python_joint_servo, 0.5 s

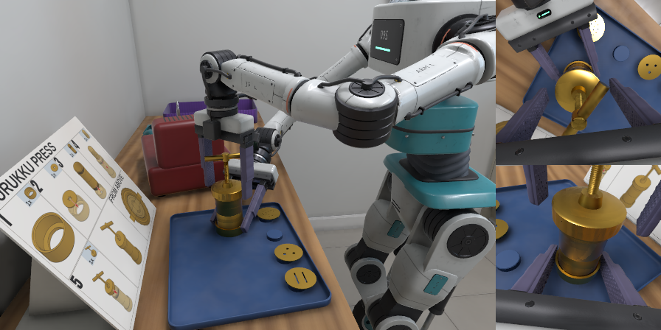R joints 52 6 -81 72 -127 24 0, 533 203 23, 37 77 -52, 90 -43 0, 69. L joints 73 33 -67 82 74 -101 95, 534 202 117, -1 -1 -100, -78 63 0, 101. Torso joints 374. Base. Camera 477 911 461, 1 -92 -38, -100 0 -3
right.servo_j([0.913, 0.112, -1.409, 1.249, -2.217, 0.413, 0.007])
right.gripper.move(0.069)
left.servo_j([1.269, 0.581, -1.170, 1.428, 1.295, -1.758, 1.665])
left.gripper.move(0.101)
torso.move(0.374)
base.move(0.000, 0.000, 0.000)

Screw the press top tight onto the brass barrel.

right.servo_j([0.911, 0.117, -1.406, 1.259, -2.222, 0.411, 0.011])
right.gripper.move(0.059)
left.servo_j([1.270, 0.580, -1.170, 1.429, 1.295, -1.759, 1.666])
left.gripper.move(0.068)
